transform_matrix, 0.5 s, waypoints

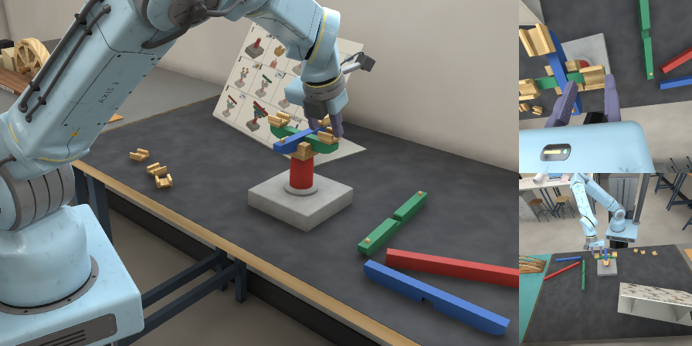R 566 -68 1006, 39 12 -91, 30 -96 1, 42. Base. Camera 14 -752 1352, 45 77 -45, 86 -50 0
matrix: 0.871 0.295 0.392 0.566 0.272 -0.955 0.115 -0.068 0.408 0.006 -0.913 1.006; gripper: 0.042
base: 0.000 0.000 0.000

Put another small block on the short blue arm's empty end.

matrix: 0.818 0.460 0.345 0.500 0.428 -0.888 0.168 -0.030 0.384 0.010 -0.923 1.025; gripper: 0.048
